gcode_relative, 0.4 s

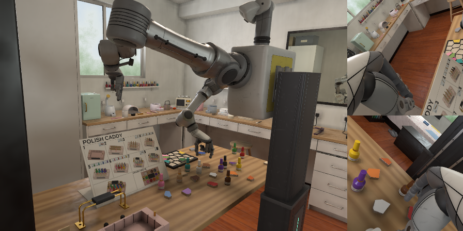R 332 -20 128, -1 -2 -100, -96 -26 2, 38, tips 12 13 134, 17 89 136, 7 47 80, -11 43 71. L 525 398 450, 2 -2 -100, -75 66 -3, 0, tips 17 -41 133, 20 -54 135, 7 -47 74, -11 -44 65. Base. Camera -398 973 579, 69 -70 -19, -71 -71 3

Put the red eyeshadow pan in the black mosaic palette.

T1 G91 G1 X-77.6 Y36.9 Z-22.4 A0.2 B0.0 C-15.6 S38.5
T2 G91 G1 X-0.3 Y0.0 Z0.1
